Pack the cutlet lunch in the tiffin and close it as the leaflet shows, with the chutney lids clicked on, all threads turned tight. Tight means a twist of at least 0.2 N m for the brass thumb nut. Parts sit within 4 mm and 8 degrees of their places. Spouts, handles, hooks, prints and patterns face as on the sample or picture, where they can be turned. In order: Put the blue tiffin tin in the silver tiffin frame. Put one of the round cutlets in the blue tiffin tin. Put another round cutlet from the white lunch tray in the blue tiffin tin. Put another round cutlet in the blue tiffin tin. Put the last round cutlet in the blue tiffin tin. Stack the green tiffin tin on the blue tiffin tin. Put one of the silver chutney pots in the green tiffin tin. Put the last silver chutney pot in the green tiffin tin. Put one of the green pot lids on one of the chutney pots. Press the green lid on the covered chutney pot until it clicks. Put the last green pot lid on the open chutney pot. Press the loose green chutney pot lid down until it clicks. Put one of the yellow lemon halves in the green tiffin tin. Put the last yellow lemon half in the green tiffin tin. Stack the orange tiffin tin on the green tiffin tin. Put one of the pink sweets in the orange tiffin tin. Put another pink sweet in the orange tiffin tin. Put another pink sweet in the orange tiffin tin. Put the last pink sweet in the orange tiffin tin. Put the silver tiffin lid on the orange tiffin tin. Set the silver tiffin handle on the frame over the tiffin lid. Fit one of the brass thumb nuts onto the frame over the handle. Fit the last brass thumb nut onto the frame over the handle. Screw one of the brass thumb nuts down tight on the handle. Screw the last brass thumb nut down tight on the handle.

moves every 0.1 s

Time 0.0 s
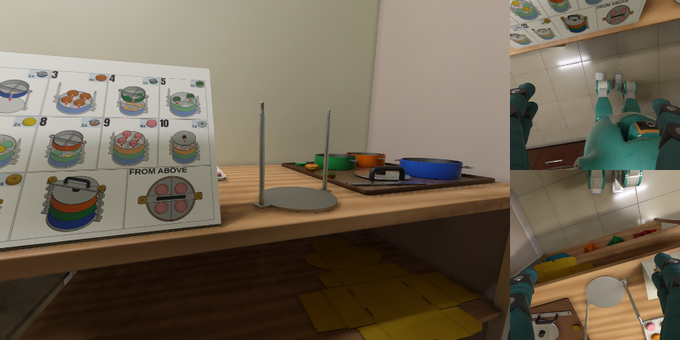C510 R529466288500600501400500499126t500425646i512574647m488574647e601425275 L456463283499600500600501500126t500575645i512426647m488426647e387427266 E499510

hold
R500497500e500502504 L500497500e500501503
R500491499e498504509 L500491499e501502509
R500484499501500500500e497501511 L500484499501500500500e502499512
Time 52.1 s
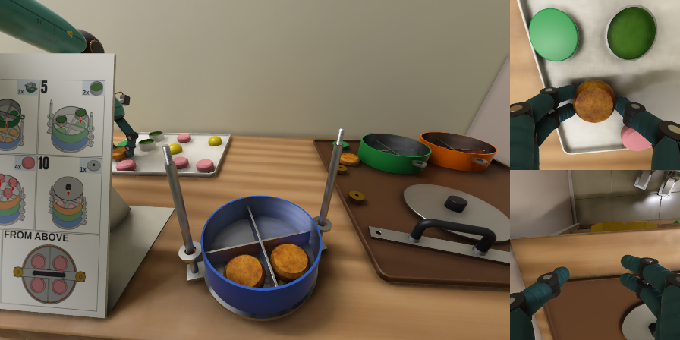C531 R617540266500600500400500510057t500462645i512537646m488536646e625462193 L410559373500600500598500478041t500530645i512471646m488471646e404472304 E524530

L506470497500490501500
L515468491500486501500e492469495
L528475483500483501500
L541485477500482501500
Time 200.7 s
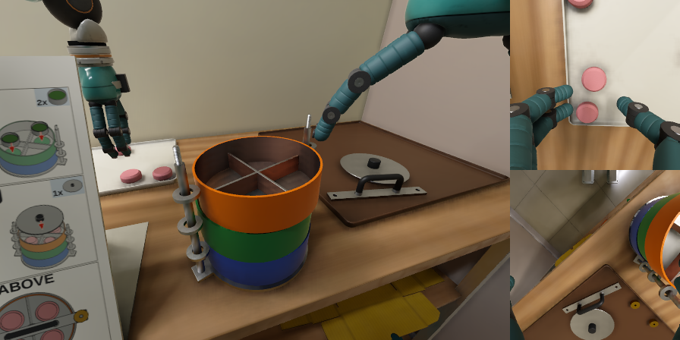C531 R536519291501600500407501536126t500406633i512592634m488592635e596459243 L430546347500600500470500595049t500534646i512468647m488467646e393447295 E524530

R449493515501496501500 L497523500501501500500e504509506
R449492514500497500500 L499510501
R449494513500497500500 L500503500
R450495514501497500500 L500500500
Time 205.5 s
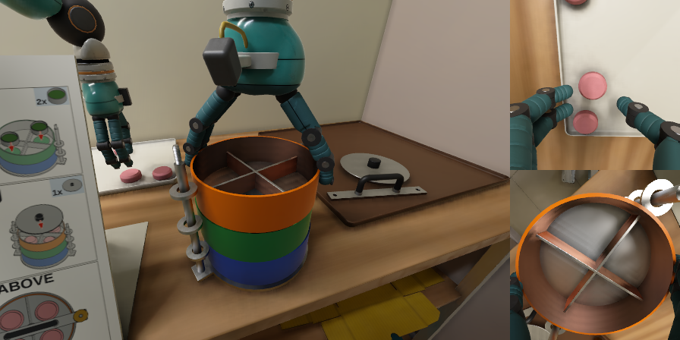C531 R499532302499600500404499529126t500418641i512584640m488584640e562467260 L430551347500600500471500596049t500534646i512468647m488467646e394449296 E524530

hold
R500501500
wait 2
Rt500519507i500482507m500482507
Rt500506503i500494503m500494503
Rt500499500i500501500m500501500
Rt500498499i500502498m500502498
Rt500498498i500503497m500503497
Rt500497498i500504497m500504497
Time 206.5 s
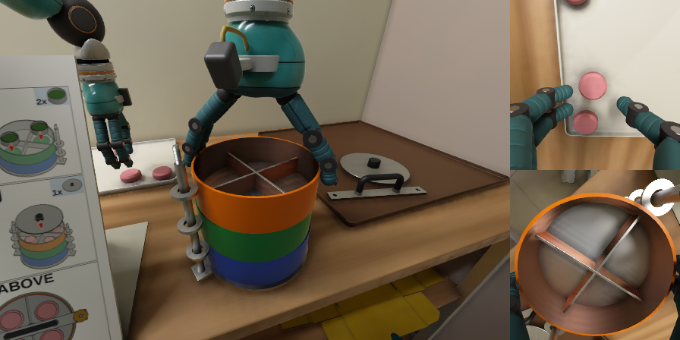C531 R499532302499600500404499529126t500414638i512587638m488587638e562467260 L430551347500600500471500596049t500534646i512468647m488467646e394449297 E524530

Rt500497497i500504497
Rt500497498i500502499m500502499
Rt500497498
hold
Rt500498499
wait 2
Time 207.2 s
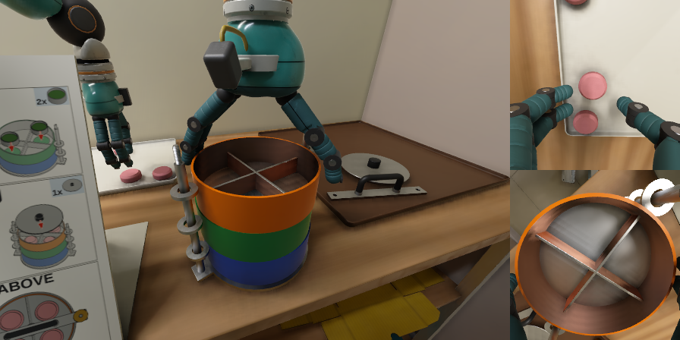C531 R499532302499600500404499529126t500409635i512590636m488590636e562467260 L430551347500600500471500596049t500534646i512468647m488467646e394449297 E524530

R500490500 L500508499
R501479500499501500500 L499516498
R503470500e503480498 L499519498
R509467498500502500500 L499518499
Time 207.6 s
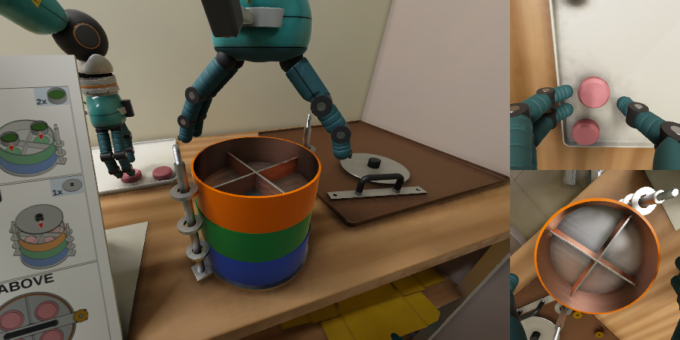C531 R500522302499600500405499530126t500409635i512590636m488590636e562462260 L430557346500600500471500596049t500534646i512468647m488467647e395451298 E524530

R524474493500503500500 L500517499
R539486489500503500500 L500514500t500496500i500505500m500504500
R546496488500503500500 L500508500t500495500m500505500
R542501488 Lt500495500i500505500
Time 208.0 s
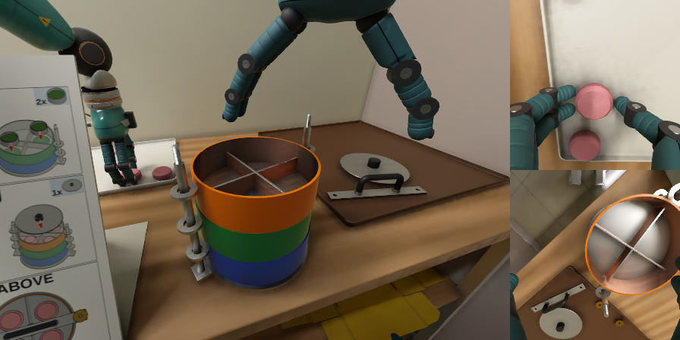C531 R517517297499600500406499535126t500409635i512590636m488590636e576458255 L429562346500600500471500596042t500530646i512471647m488471647e397454299 E524530

R531503490499501500500 L500501500t500495500i500506500m500505500
R520502494499501500500 Lt500494500i500506500m500505500
R510501498e507497495 Lt500498500i500501500m500505500
L500500500t500498499i500502499m500501500
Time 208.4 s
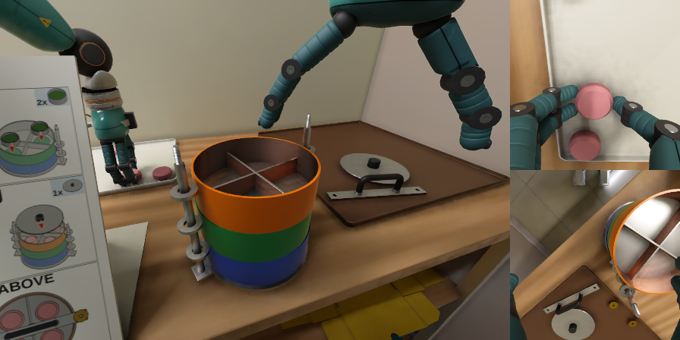C531 R524518295499600500407499536126t500409635i512590636m488590636e585459250 L429562346500600500471500596037t500528646i512473647m488474647e397454299 E524530

R500500500 Lt500494498i500505498m500503499
Lt500490497i500507498m500505498
R502500499 L500499500i500508498m500506498
R510500497500501499500 L500491500499501500500
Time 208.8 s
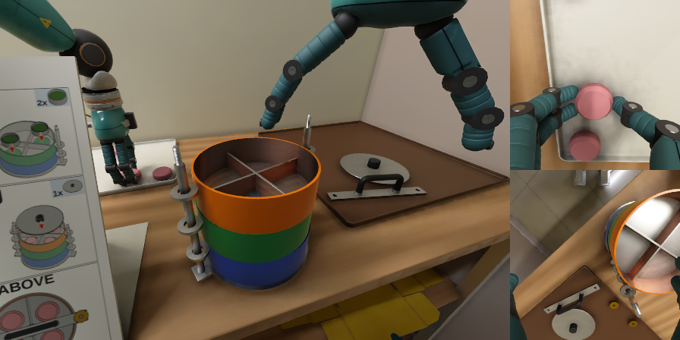C531 R525518295499600500407499536126t500409635i512590636m488590636e585458250 L429562346500600500471500596036t500527645i512474646m488474646e397454299 E524530

R522501494 L500481500499502500500
R536503490500502500500 L501471500499503500500
R546504487500503500500 L501463500499503501500
R550505485500503500500 L501456500499503501500
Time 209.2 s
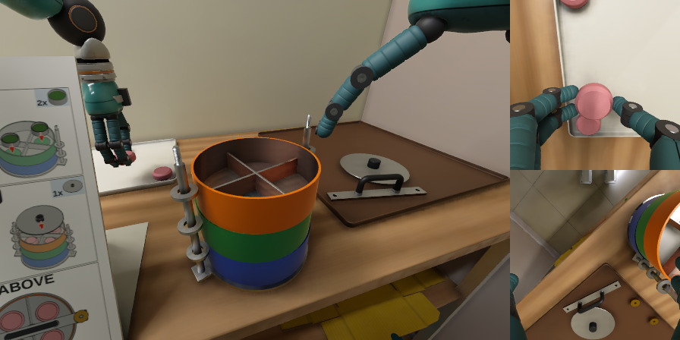C531 R541519290499600500408499539126t500409635i512590636m488590636e596459242 L430548346499600499475501597035t500527645i512474646m488474646e394449296 E524530

R551505485500502500500 L501452499498504501500
R551505485500502500500e531499466 L505450498498504501500
R551505485500503500500e528497466 L513452496498504501500
R551506485499503500500 L525460493498505501500e508483499
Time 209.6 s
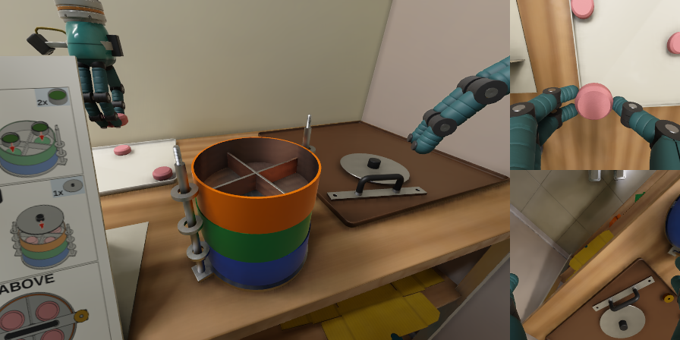C531 R563521283499600500410499543126t500409635i512590636m488590636e610459227 L433527345498600497481503598035t500527645i512474646m488474646e391442292 E524530

R552506485499503499500 L536470490498505501500
R551504486500502499500 L544481488498505501500
R551506486500502500500 L548493486498504501500
R551506486500503500500 L549497484498504501500
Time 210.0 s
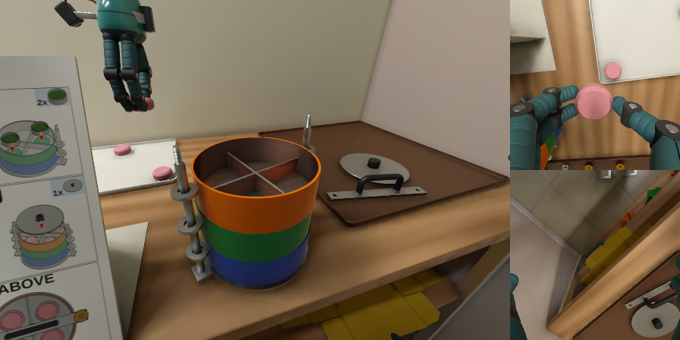C531 R586524277499600500411499546126t500409635i512590636m488590636e619460212 L452520339496600494488505599035t500527645i512474646m488474646e400437295 E524530

R551506485500503499500 L549497483498504500500
R550507485500503499500 L548497481498504500500e530493511
R546509487t500505503i500496503m500496503 L547498479498504500500e532492510
R533511491500502500500t500513508i500488508m500488508 L545498475498504500500
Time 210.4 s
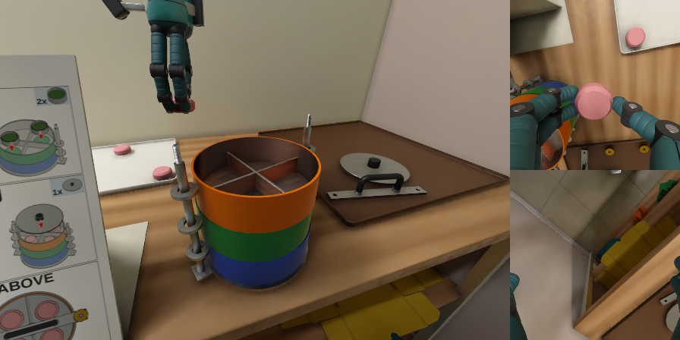C531 R606527271500600500413500549126t500411637i512588638m488588638e623460199 L473519330494600492494508599035t500527645i512474646m488474646e413434301 E524530

R519512494t500512508i500488508m500488508 L542497471498505500500
R509507498500501499500t500510507i500488508m500488508 L537496466498505500500
R502503499t500509504i500488504m500488504 L531497461498504500500
Rt500509502i500487502m500487502 L526499459498504500500
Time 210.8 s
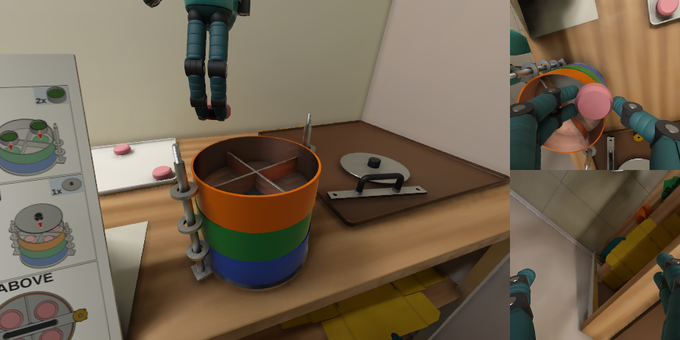C531 R609530270500600500413500550126t500425645i512573646m488573646e624461197 L488518314493599490501510599035t500527645i512474646m488474646e423432302 E524530

Rt500508501i500488501m500488501 L523501461498504500500
Ri500488500m500488500 L516506471499503500500e516495500
Rt500504500i500488500m500488500 L509509482499502500500
Rt500509500i500488500m500488500 L504506492
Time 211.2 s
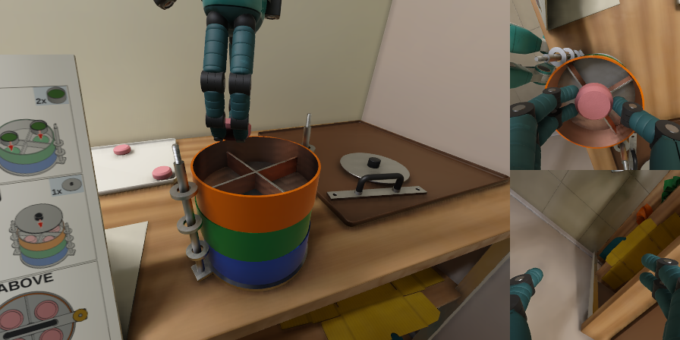C531 R609530270500600500413500550108t500432646i512558647m488557647e624461197 L493520303492599488505512599035t500527645i512474646m488474646e430430302 E524530

Rt500510500i500488500m500488500
Rt500510500i500488500m500488500 L500500501
Rt500509500i500488500m500488500
Rt500508500i500488500m500488500
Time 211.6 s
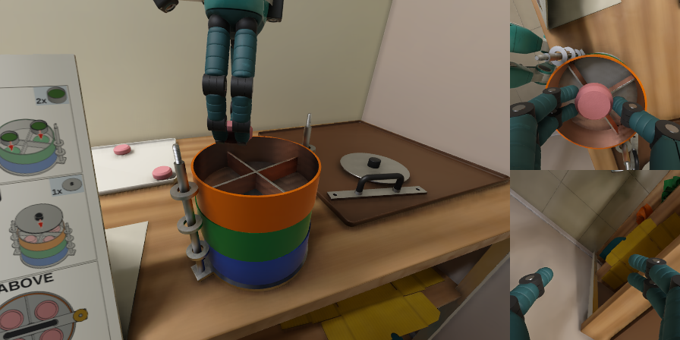C531 R609530270500600500413500550082t500444646i512544647m488544647e624461197 L494520303493599488505512599035t500527645i512474646m488474646e430430303 E524530

Rt500509500i500488500m500488500
Rt500510500i500488500m500488500
Rt500510500i500488500m500488500
Rt500510500i500488500m500488500
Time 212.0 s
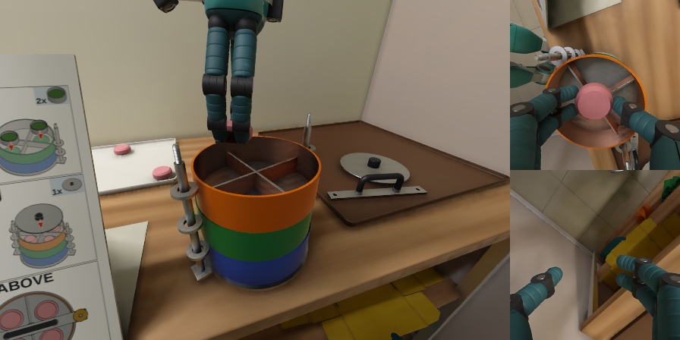C531 R609530270500600500413500550057t500456646i512530647m488530647e624461197 L494520303493599488505512599035t500527645i512474646m488474646e430430303 E524530

Rt500510500i500495500m500495500
Rt500511500i500495500m500495500
Rt500512500
Rt500512500
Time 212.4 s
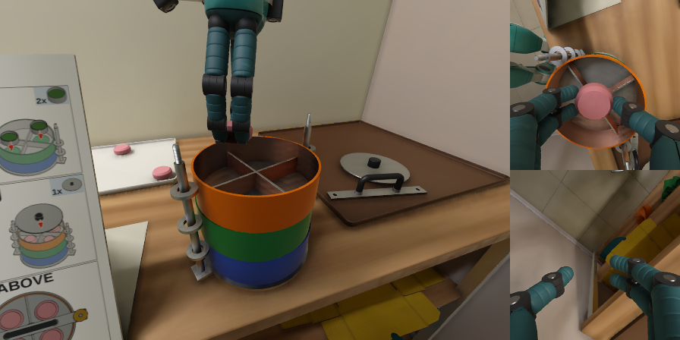C531 R609530270500600500413500550038t500469646i512524647m488524647e624461197 L494520303493599488505512599035t500527645i512474646m488474646e430430303 E524530

Rt500502499i500497499m500497499
Rt500505498i500495499m500495499
Rt500501500i500501500m500499500 L499501500
Rt500505500i500499500m500499500 L494505501500501500500
Rt500507499i500497499m500497499 L490510502501501499500
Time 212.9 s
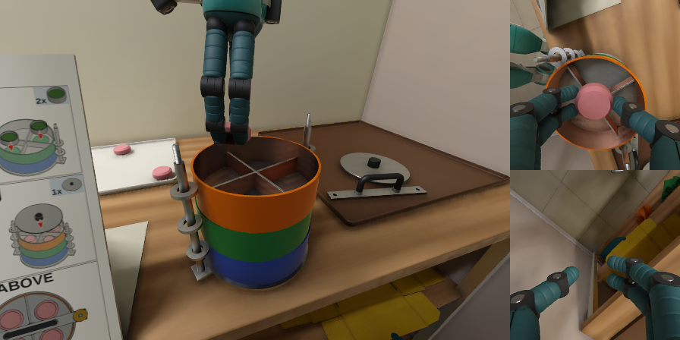C531 R609530270500600500413500550031t500474645i512522646m488521646e624461197 L493521303493599488505512599035t500527645i512474646m488474646e430431303 E524530

Rt500509498i500494499m500495499 L490514502501501499500
Rt500500501i500502501m500502501 L493516501
Rt500497501i500504501m500504501 L496515501
L497513501
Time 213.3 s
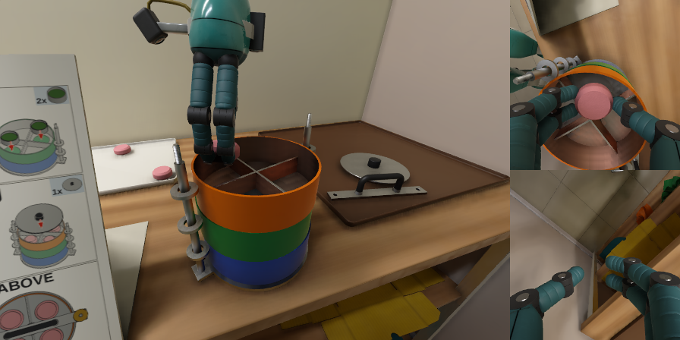C531 R609530270500600500413500550026t500478645i512521646m488520646e624461197 L489527304493599489506511599035t500527645i512474646m488474646e428434304 E524530

L498511500
L499508500
L500504500
Lt500494498i500505499m500504499
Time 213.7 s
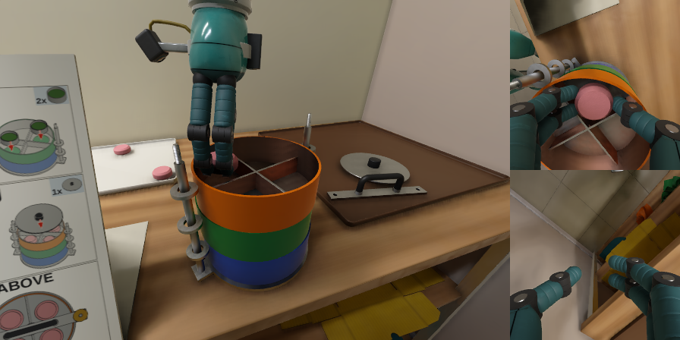C531 R609530270500600500413500550030t500476645i512523646m488523647e624461197 L489531304493599489506511599035t500527645i512474646m488474646e428435304 E524530

Lt500498500i500501500m500501500
Lt500501500i500499500m500499500
Lt500502500i500498500m500498500
Li500498500m500498500
hold
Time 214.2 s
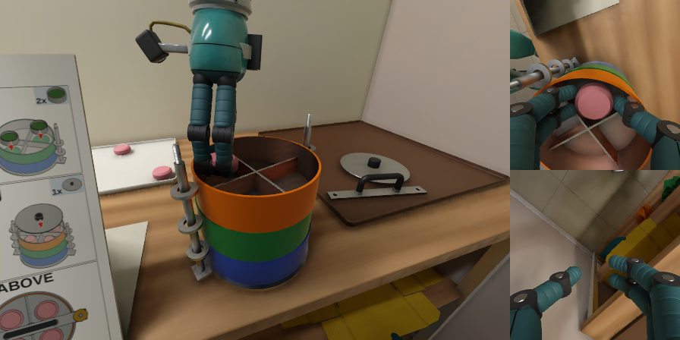C531 R609530270500600500413500550030t500476645i512523646m488523647e624461197 L489531304493599489506511599040t500529645i512472647m488472646e428435304 E524530

L500499500t500501500
L500497500
L500495500
L500496500
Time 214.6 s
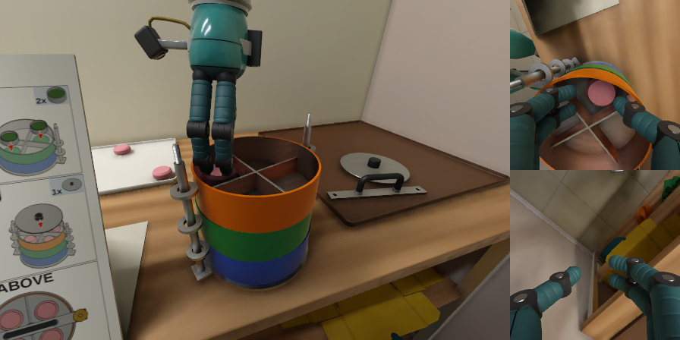C531 R609530270500600500413500550030t500476645i512523646m488523647e624461197 L489530304494599489506511599041t500530645i512472647m488472646e428435304 E524530

hold
hold
L500491500500502500500
L499484500501505499500
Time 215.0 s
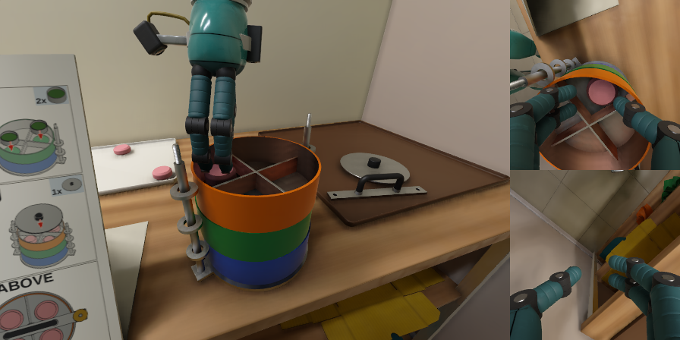C531 R609530270500600500413500550030t500476645i512523646m488523647e624461197 L489528304493599489507511599041t500530645i512472647m488472646e427434304 E524530

L496488500502512499500
L493497501503519499500
L492500502504523499500
L492500502504524499500e494497497
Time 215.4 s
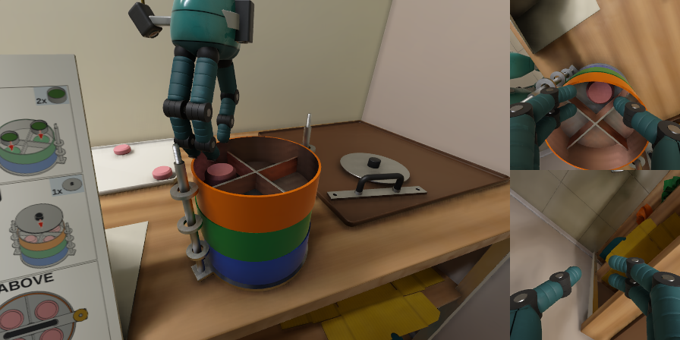C531 R609530270500600500413500550030t500476645i512523646m488523647e624461197 L486525305493600495532507595041t500530645i512472647m488472646e424433303 E524530

L493500502504524500500
L493500501504523500500
L493500501504522501500
L493501502504521501500
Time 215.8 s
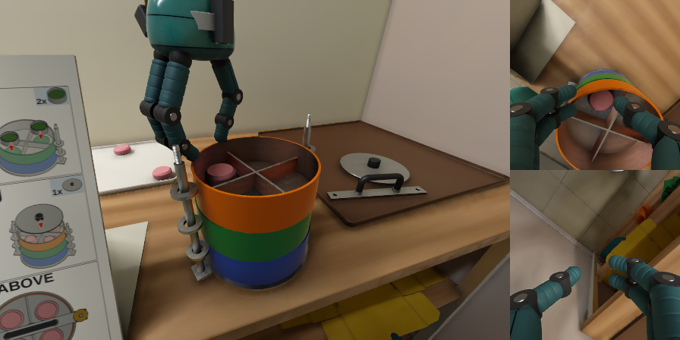C531 R609530270500600500413500550030t500476645i512523646m488523647e624461197 L483525305493600503562502578041t500530645i512472647m488472646e421432302 E524530

L495506502503516501500
L497513501501509501500
L499516500500504501500
L499516500
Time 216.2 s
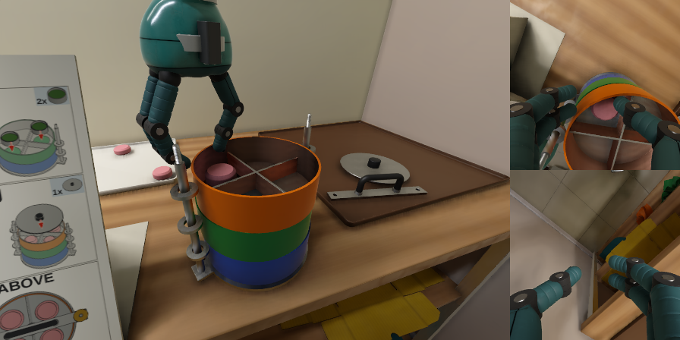C531 R609530270500600500413500550030t500476645i512523646m488523647e624461197 L482530306493600507575501567041t500530645i512472647m488472646e421434303 E524530

L500510500
hold
hold
hold
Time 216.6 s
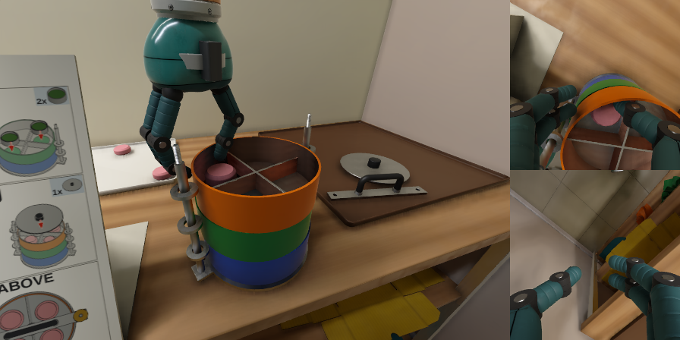C531 R609530270500600500413500550030t500476645i512523646m488523647e624461197 L482532306493600507574501567041t500530645i512472647m488472646e422436303 E524530

L500502500
L500505500
L501504499
L502501498
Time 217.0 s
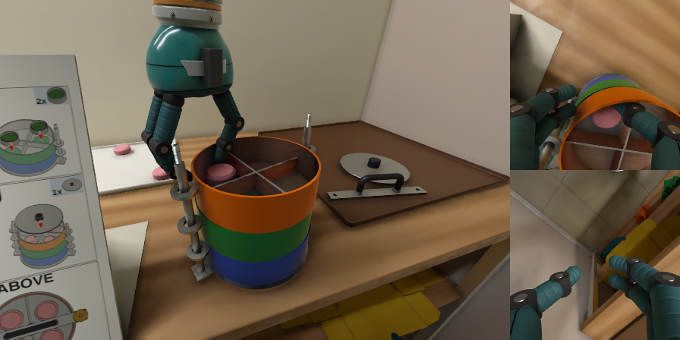C531 R609530270500600500413500550030t500476645i512523646m488523647e624461197 L482534306493600507574501567041t500530645i512472647m488472646e422436304 E524530

L502500497
L501500496
L501500497
L502500497
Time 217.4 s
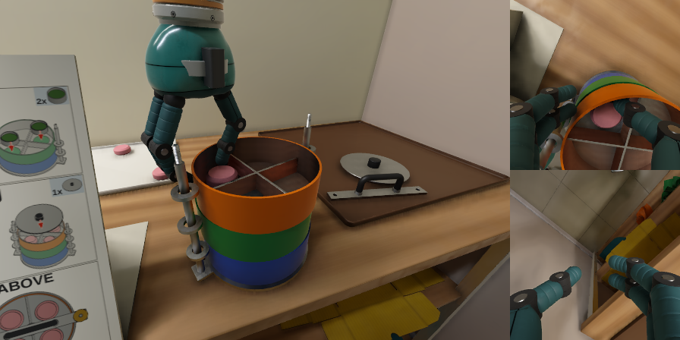C531 R609530270500600500413500550030t500476645i512523646m488523647e624461197 L483534305493600507574501567041t500530645i512472647m488472646e423436304 E524530

L502500497e504497499
L501500497
hold
L500500500
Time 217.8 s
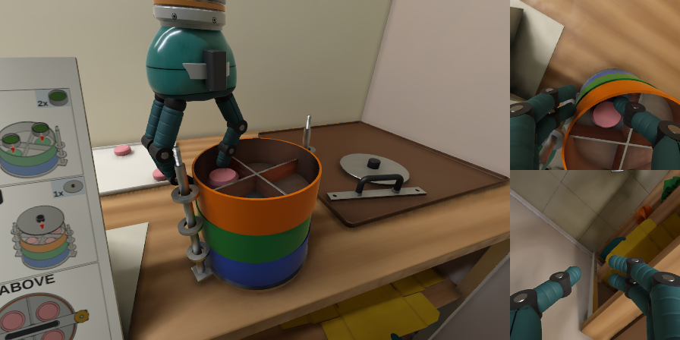C531 R609530270500600500413500550030t500476645i512523646m488523647e623461197 L483534303493600507574501567041t500530645i512472647m488471646e424436304 E524530

L500495501
L500492501
L501494500
L500497500
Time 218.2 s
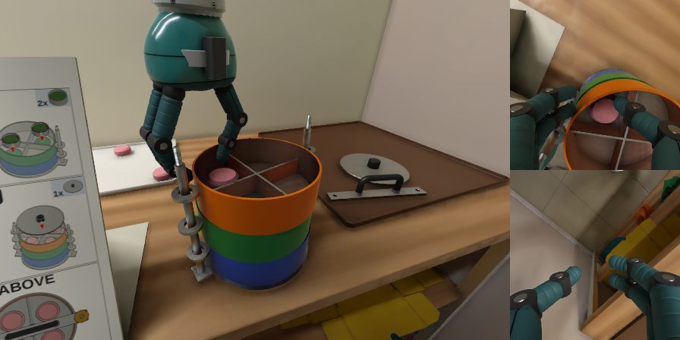C531 R609530270500600500413500550030t500476645i512523646m488523647e623461197 L483532304493600507574501567041t500530645i512472647m488471647e423435303 E524530

hold
hold
L500490500500496499500
L499480502501491499500
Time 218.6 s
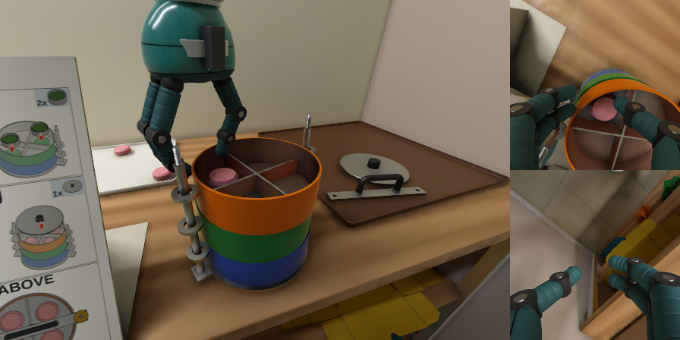C531 R609530270500600500413500550030t500476645i512523646m488523647e623461197 L483528304493600507572500570042t500530645i512472647m488471647e422434303 E524530

L494479513501486498500
L488485525501483498500t500503500i500496500m500497500
L482492538502480498500
L479496546502478498500t500503500i500497500e483503496
